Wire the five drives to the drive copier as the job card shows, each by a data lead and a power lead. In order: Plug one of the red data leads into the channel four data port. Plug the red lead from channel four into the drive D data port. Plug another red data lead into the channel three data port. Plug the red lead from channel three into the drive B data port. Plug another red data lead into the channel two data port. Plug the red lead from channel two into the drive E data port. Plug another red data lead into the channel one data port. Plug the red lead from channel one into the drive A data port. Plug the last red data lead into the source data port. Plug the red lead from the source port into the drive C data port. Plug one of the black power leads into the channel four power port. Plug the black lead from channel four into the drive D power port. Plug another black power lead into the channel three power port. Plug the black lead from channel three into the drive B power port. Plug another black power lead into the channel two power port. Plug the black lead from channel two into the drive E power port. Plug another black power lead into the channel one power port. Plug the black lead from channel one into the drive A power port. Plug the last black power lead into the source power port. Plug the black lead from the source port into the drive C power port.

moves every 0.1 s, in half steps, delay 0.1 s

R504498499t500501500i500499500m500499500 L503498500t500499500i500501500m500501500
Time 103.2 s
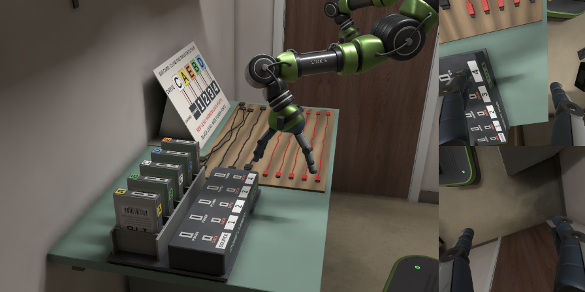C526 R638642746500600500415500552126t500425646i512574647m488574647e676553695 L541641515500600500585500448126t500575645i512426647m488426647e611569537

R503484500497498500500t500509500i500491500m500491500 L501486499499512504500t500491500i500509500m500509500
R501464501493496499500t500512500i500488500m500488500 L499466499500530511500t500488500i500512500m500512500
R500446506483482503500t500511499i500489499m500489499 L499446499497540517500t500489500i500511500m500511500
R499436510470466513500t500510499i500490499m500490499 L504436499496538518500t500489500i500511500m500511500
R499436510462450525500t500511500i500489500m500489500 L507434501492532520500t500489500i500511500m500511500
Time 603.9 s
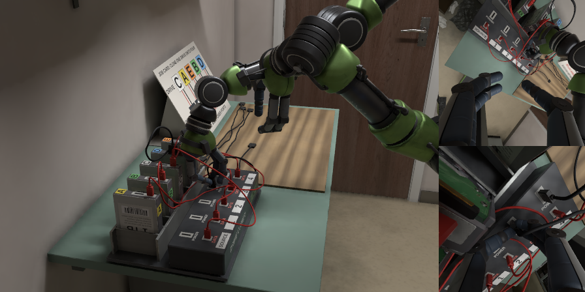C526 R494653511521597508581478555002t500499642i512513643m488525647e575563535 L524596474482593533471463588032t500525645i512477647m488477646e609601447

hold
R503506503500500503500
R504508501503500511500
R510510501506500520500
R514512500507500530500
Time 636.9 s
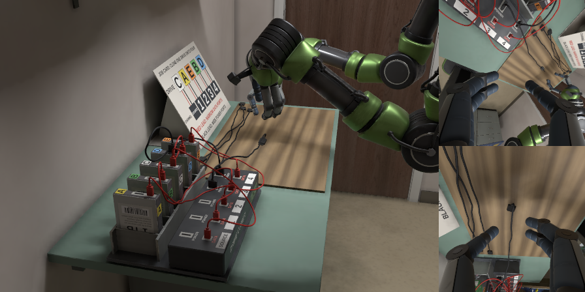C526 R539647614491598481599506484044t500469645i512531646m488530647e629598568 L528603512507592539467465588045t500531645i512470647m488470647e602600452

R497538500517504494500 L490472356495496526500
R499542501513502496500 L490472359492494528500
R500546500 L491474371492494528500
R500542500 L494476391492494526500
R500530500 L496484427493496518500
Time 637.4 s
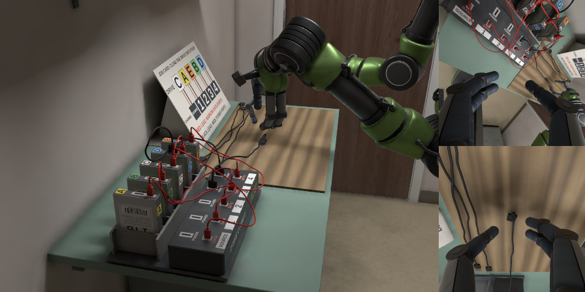C526 R538656614496600492598503481044t500469645i512531646m488530647e629598567 L524597481487593536470462588045t500531645i512470647m488470647e608601447

R501516499 L499492460
hold
hold
hold
hold
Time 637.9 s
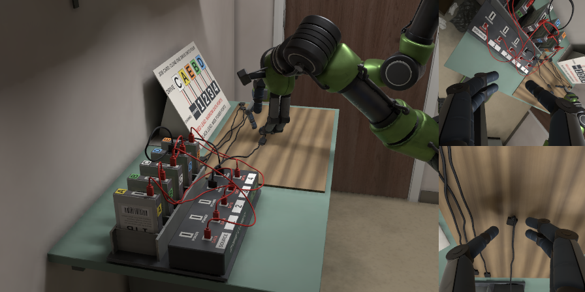C526 R538659614496600492598503481044t500469645i512531646m488530647e629598567 L524595474481592533472462588045t500531645i512470647m488470647e609601447

Rt500507500i500499500m500493500
hold
hold
Ri500499500
hold
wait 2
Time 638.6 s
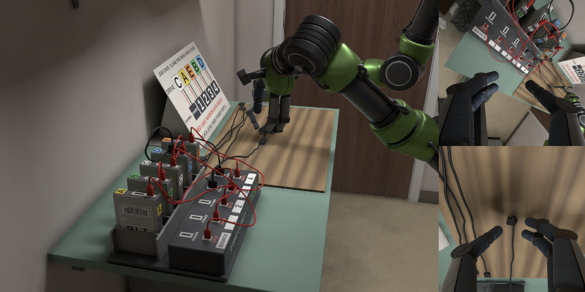C526 R538659614496600492598503481033t500476645i512530647m488523647e629598567 L524595474481592533472463588045t500531645i512470647m488470647e609601447

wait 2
R501514499
R500530500
R501544499
R500546500
R501538499500502500500
R501528499
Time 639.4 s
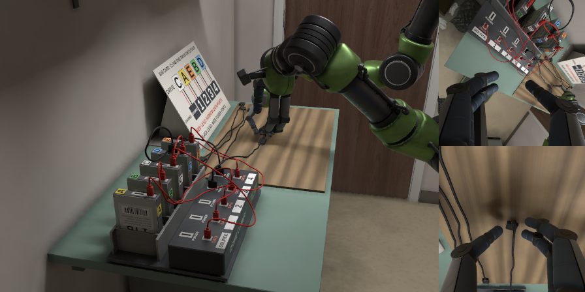C526 R538665614496600492598503481033t500476645i512530647m488523647e628598567 L524595474481592533472462588045t500531645i512470647m488470647e609601447

R501522499
R501518499
hold
hold
hold
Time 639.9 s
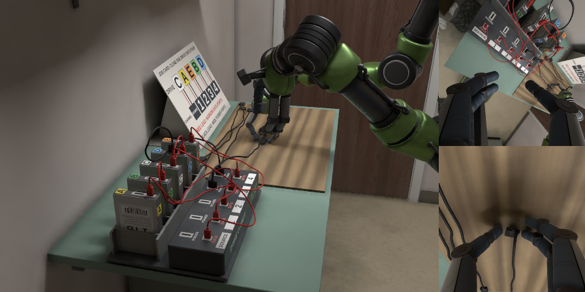C526 R538670614496600492598502480033t500476645i512530646m488523647e627598568 L524595474481592533472462588045t500531645i512470647m488470647e609601447

hold
Ri500499501
hold
L501500501
R503502500
hold
Ri500499500
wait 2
Rt500508500m500493500
hold
Rt500507500
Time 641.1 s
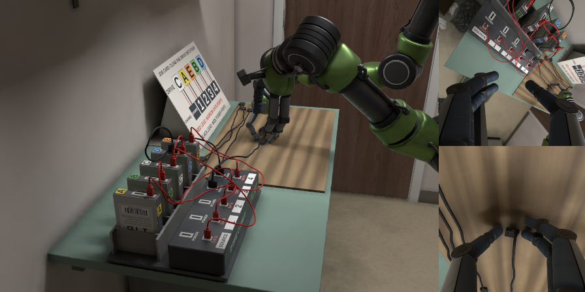C526 R538670614496600492598502480028t500480645i512529647m488520647e627598568 L524596475481592533472462588045t500531645i512470647m488470647e609601447

Ri500500499
Rt500504500m500496500
Rt500505500m500494499
Rt500506499i500500501m500492498
Rt500506498m500490497
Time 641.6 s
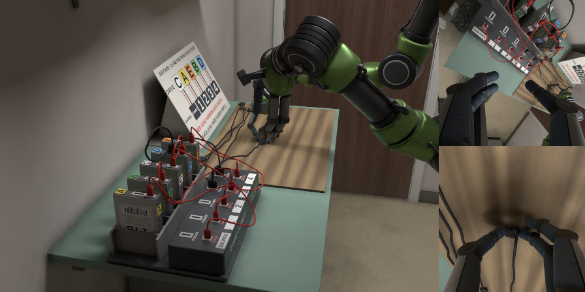C526 R538670614496600492598502480023t500484646i512530646m488518648e627598568 L524596475481592533472462588045t500531645i512470647m488470647e609601447

Rt500506497i500500502m500488495
Rt500506496i500500502m500487494
hold
R501502499
Rt500501501i500501499m500499501
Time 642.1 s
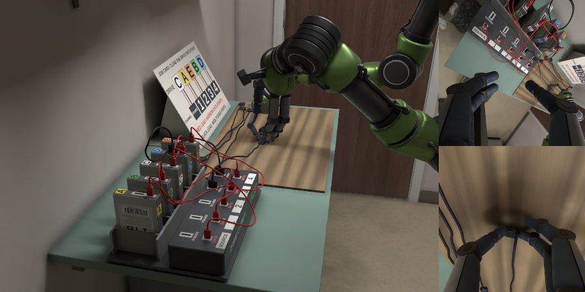C526 R538669614496600492598502480022t500484645i512529647m488517646e627598568 L524595475481592533472462588045t500531645i512470647m488470647e609601447

Rt500502501i500502498
R501500499t500503501m500497500
R501494499t500505500m500495499
R500488497507498498500t500505499m500493498
R496482499520494491500t500506498i500499501m500491497
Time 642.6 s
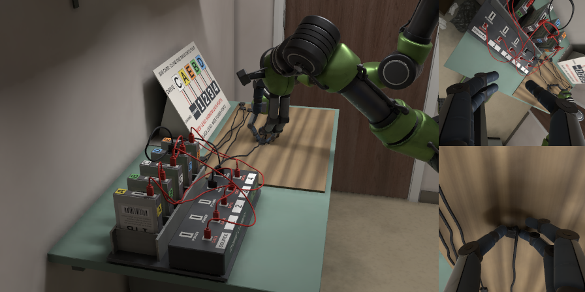C526 R538670614496600492598502480024t500484647i512530645m488519648e627598568 L524596475481592533472463588045t500531645i512470647m488470647e609601447

R489480500531490485500
R484480502538486481500
R480482503542484480500t500500498m500497498
R480486503545482480500t500499497m500495497
R479490505546482481500m500493496
